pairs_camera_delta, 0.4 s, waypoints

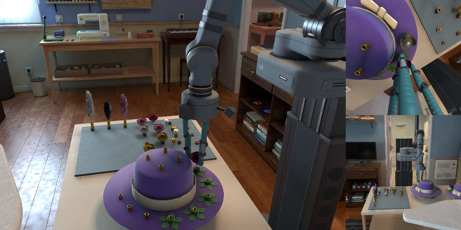R 73 122 853, 0 91 41, -32 -39 87, 38. Camera 1336, 0 -91 -41

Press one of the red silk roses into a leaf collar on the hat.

position x=-1 y=+15 z=+6 rotation rx=+0.0 ry=-0.1 rz=+0.1 grip=-8
